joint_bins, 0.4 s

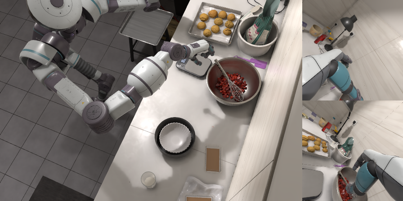R joints 133 25 -91 96 65 -45 28, 828 154 244, 35 11 -93, 55 77 31, 35, tips 21 20 153, 22 96 154, 9 54 93. L joints 71 45 12 133 33 -93 118, 683 407 459, 87 -47 -10, -45 -87 17, 119, tips 21 14 152, 30 -130 154, 6 -130 154. Torso joints 362. Camera 1028 -696 1581, -25 36 -90, 91 39 -9

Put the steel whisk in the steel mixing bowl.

116 157 143 177 73 131 185 75 128 128 128 128 128 128 128 128 128 128 128 128 128 128 128 128 255 128 128 128 128 128 128 128 128 128 127
